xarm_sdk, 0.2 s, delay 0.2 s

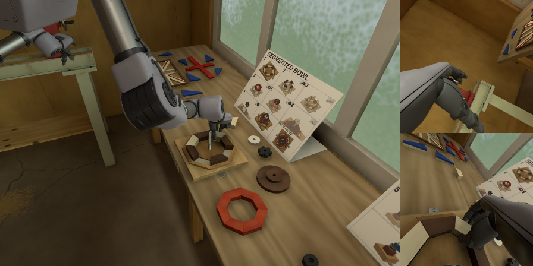R 260 -453 825, 0 0 -100, 100 -4 0, 25, tips 14 27 124, 22 66 125, 5 66 125, -12 43 56, -28 40 51. L 398 338 1004, 37 52 -77, -87 -11 -48, 96, tips 15 12 123, 26 -105 124, 5 -106 125, -16 -106 122, -40 -102 103. Base. Camera -474 -650 1461, 72 26 -64, 34 -94 -1
right.set_servo_cartesian([260.0, -452.8, 825.5, -179.8, 0.0, 87.6])
right.set_gripper_position(218)
right.move_thumb(14.3, 26.6, 124.0)
right.move_index(22.2, 66.0, 125.4)
right.move_middle(5.0, 66.3, 125.4)
right.move_ring(-11.8, 42.6, 55.6)
right.move_little(-27.7, 40.1, 51.1)
left.set_servo_cartesian([398.4, 337.7, 1003.5, -148.1, 24.2, -68.7])
left.set_gripper_position(850)
left.move_thumb(15.0, 12.0, 123.1)
left.move_index(25.9, -105.4, 124.4)
left.move_middle(5.0, -106.2, 125.3)
left.move_ring(-16.1, -106.3, 121.7)
left.move_little(-39.7, -102.0, 103.2)
base.move(0.0, 0.0, 0.0)

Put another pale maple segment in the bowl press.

right.set_servo_cartesian([259.3, -452.7, 821.6, -179.7, 0.1, 87.6])
right.set_gripper_position(98)
right.move_thumb(14.2, 27.7, 123.6)
right.move_index(22.1, 65.2, 124.7)
right.move_middle(5.0, 65.5, 124.8)
right.move_ring(-11.6, 42.1, 56.0)
right.move_little(-27.4, 39.7, 51.3)
left.set_servo_cartesian([398.4, 337.8, 1003.6, -148.1, 24.2, -68.7])
base.move(-0.1, -0.1, 0.0)
